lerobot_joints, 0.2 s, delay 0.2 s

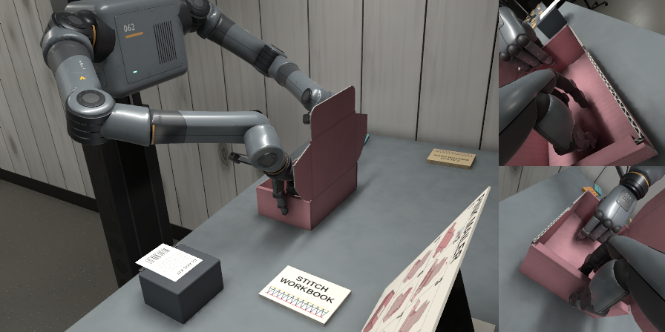R joints 53 42 -67 86 93 -50 -47, 558 -41 47, 1 0 -100, 4 100 0, 5, tips 16 24 124, 23 46 121, 6 45 60, -14 42 57. L joints 35 40 -46 86 83 -64 -58, 540 112 18, 1 1 -100, 0 100 1, 25, tips 16 -16 123, 26 -71 123, 6 -44 73, -13 -41 65. Torso joints 693. Base. Camera 1089 -875 627, -55 72 -43, 81 58 -8
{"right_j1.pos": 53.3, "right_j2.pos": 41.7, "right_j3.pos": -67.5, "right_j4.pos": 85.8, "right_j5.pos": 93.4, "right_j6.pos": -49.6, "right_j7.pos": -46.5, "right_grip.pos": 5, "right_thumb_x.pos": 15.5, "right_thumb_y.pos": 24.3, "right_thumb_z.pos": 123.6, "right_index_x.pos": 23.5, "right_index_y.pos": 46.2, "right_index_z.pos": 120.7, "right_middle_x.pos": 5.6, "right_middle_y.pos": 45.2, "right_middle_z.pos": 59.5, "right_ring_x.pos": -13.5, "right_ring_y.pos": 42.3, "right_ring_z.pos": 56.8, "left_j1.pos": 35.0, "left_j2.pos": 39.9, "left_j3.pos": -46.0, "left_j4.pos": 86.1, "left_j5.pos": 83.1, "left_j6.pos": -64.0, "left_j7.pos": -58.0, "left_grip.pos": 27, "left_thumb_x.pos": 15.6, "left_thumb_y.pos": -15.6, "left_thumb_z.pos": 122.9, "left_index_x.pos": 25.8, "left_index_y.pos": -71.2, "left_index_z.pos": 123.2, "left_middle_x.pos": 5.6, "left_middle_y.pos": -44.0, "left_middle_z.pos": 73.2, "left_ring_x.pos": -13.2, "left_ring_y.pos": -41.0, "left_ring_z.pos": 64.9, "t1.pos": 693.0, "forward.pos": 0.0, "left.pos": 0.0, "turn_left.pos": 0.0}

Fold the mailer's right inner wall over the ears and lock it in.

{"right_j1.pos": 52.7, "right_j2.pos": 40.7, "right_j3.pos": -66.2, "right_j4.pos": 82.7, "right_j5.pos": 96.6, "right_j6.pos": -51.1, "right_j7.pos": -49.7, "right_grip.pos": 0, "right_thumb_x.pos": 20.4, "right_thumb_y.pos": 60.6, "right_thumb_z.pos": 110.6, "right_index_x.pos": 22.5, "right_index_y.pos": 29.8, "right_index_z.pos": 109.5, "right_middle_x.pos": 5.6, "right_middle_y.pos": 45.2, "right_middle_z.pos": 64.5, "right_ring_x.pos": -13.3, "right_ring_y.pos": 42.0, "right_ring_z.pos": 56.9, "left_j1.pos": 34.8, "left_j2.pos": 38.5, "left_j3.pos": -46.3, "left_j4.pos": 83.0, "left_j5.pos": 84.1, "left_j6.pos": -63.7, "left_j7.pos": -60.5, "left_grip.pos": 28, "left_thumb_x.pos": 16.6, "left_thumb_y.pos": -17.1, "left_thumb_z.pos": 123.4, "left_index_x.pos": 26.0, "left_index_y.pos": -75.7, "left_index_z.pos": 124.5, "left_middle_x.pos": 5.6, "left_middle_y.pos": -44.0, "left_middle_z.pos": 73.3, "left_ring_x.pos": -13.2, "left_ring_y.pos": -41.0, "left_ring_z.pos": 65.0, "t1.pos": 691.0, "forward.pos": 0.0, "left.pos": 0.0, "turn_left.pos": 0.0}
